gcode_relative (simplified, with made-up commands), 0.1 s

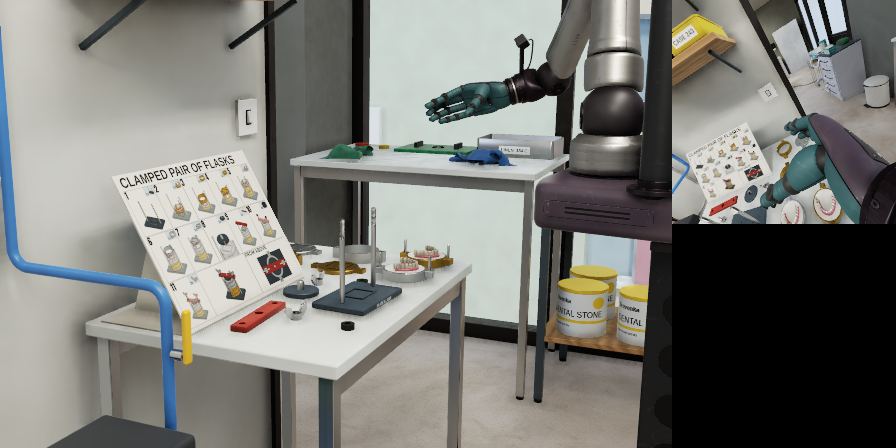R 441 -110 347, 32 85 -41, 94 -33 4, 96, tips 15 -12 123, 21 106 124, 4 106 125, -13 107 122, -28 104 102. Camera -390 1562 482, 55 -81 -20, -83 -56 0

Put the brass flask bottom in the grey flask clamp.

G91 G1 X0.8 Y-0.3 Z-0.5
M100 (middle) 0.0 -2.0 0.0
